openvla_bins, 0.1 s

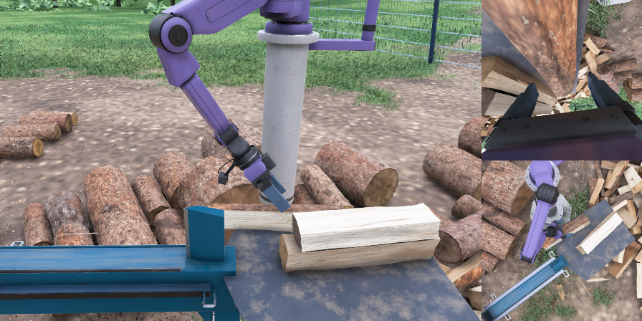R 103 95 888, 64 74 20, 2 -27 96, 94. Camera 1091, 2 -89 -45

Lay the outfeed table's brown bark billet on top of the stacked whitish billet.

127 136 132 128 128 128 255
